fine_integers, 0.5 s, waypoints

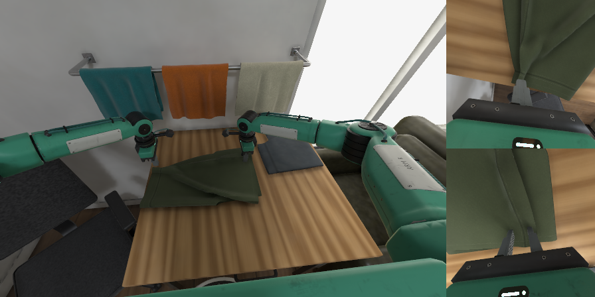R 674 -165 821, -1 -1 -100, 100 0 -1, 30. L 635 232 871, 0 0 -100, -100 -4 0, 0. Base. Head -6 46. Camera 137 -8 1448, 69 -7 -72, -10 -99 0
67417,-16457,82060,22167,22215,-179,2978,63465,23198,87067,-22666,21716,-11,0,0,0,0,-1003,7995

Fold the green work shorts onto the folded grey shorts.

67415,-16415,81824,22167,22217,-183,2610,63470,23206,87059,-22667,21717,-10,31,13,2,0,-1002,7992
